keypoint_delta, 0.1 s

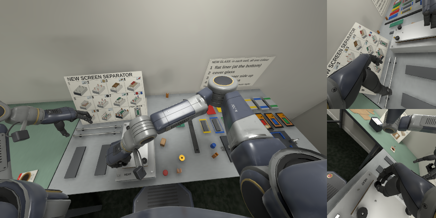R -167 495 109, -1 100 1, -97 -1 -25, 9, tips 15 35 125, 24 59 126, 6 58 125, -10 40 66, -22 39 60. L -393 450 248, 0 100 0, -69 0 -72, 86, tips 15 4 125, 23 -97 126, 7 -97 125, -10 -40 66, -22 -39 60. Base. Head -6 52. Camera 622, 0 78 62, 100 0 0

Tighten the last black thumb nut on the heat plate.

R502506501508501487497501508t500501500i500499500m500504503r500500500l500500500 L501500501502499502496499496t500500500i500500500m500501500r500500500l500500500 B500500500
